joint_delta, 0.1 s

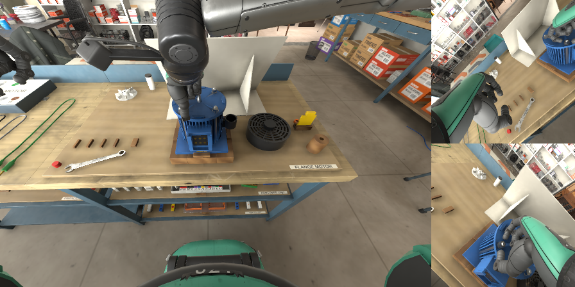R joints 126 21 -99 113 77 -74 82, 438 67 177, 0 0 -100, 97 25 0, 14, tips 17 25 107, 19 65 107, 7 43 68, -9 41 59, -22 40 53. L joints 121 96 -74 129 98 -88 25, 375 327 275, 0 0 -100, -98 18 0, 11, tips 17 -28 107, 18 -66 108, 6 -43 74, -10 -40 66, -22 -39 59. Torso joints 226. Base. Head -2 43. Camera 144 -3 410, 63 -2 -78, -3 -100 0

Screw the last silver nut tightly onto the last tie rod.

R445575527498552641171499t500502499i499502500m500500506r499500504l501499505 L500500500500500500499501t500500500i500500500m500500500r500500500l500500499 B500500500
